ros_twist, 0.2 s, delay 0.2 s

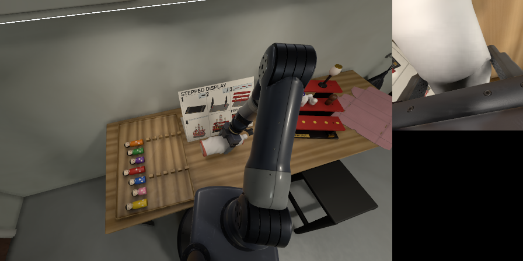R 421 62 75, -17 31 -94, -93 -38 4, 89. Base. Head 6 57. Camera 11 161 825, 54 6 -84, 10 -99 0

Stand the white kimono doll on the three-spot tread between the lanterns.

twist: {linear: {x: -0.026, y: -0.003, z: 0.138}, angular: {x: -0.16, y: 0.40, z: -0.54}}
gripper: {position: 0.079}
cmd_vel: {linear: {x: 0.000, y: 0.000}, angular: {z: 0.00}}
head: {pan: 0.00, tilt: 0.00}
